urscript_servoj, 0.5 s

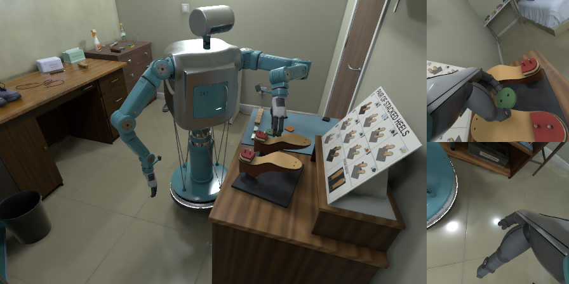R joints 31 51 -117 78 -15 -32 113, 108 -384 426, -49 -14 -86, 86 4 -50, 96, tips 15 -12 123, 21 106 124, 4 106 125. L joints 100 36 -81 102 65 -70 43, 579 92 955, 1 0 -100, -90 44 0, 44, tips 15 -16 124, 24 -75 126, 7 -75 125. Torso joints 219. Base. Camera 1255 -525 1476, -75 37 -55, 44 90 1
servoj([0.5374, 0.8868, -2.0334, 1.3532, -0.2534, -0.5570, 1.9711]) # right
rq_move(0) # right
set_thumb([0.015, -0.012, 0.123]) # right
set_index([0.021, 0.106, 0.124]) # right
set_middle([0.004, 0.106, 0.125]) # right
servoj([1.7478, 0.6203, -1.4193, 1.7883, 1.1359, -1.2209, 0.7590]) # left
rq_move(138) # left
set_thumb([0.015, -0.016, 0.124]) # left
set_index([0.024, -0.075, 0.126]) # left
set_middle([0.007, -0.075, 0.125]) # left
set_torso([0.219])
set_base([0.000, 0.000, 0.0000])

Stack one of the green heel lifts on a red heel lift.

servoj([0.5358, 0.8848, -2.0328, 1.3504, -0.2542, -0.5567, 1.9724]) # right
servoj([1.7329, 0.1802, -1.3719, 1.1167, 1.4555, -1.0644, -0.0187]) # left
rq_move(177) # left
set_thumb([0.016, -0.022, 0.123]) # left
set_index([0.023, -0.073, 0.125]) # left
set_middle([0.007, -0.073, 0.125]) # left
